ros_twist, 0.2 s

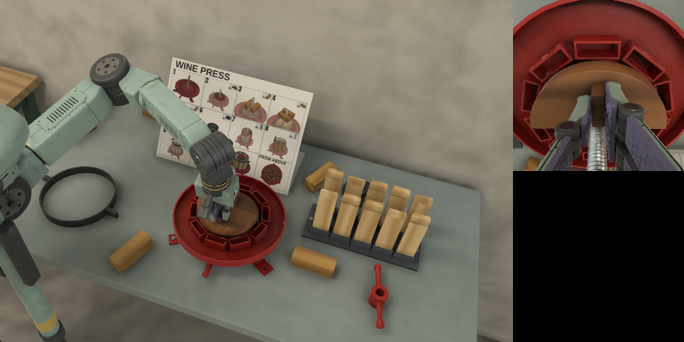R 427 -437 155, 20 0 -98, 0 100 0, 11. Base. Camera -263 -708 1068, 67 19 -72, 32 -94 6

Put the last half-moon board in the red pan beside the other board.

twist: {linear: {x: 0.040, y: -0.006, z: -0.056}, angular: {x: -0.03, y: -0.03, z: -0.02}}
gripper: {position: 0.000}
cmd_vel: {linear: {x: 0.000, y: 0.000}, angular: {z: 0.00}}
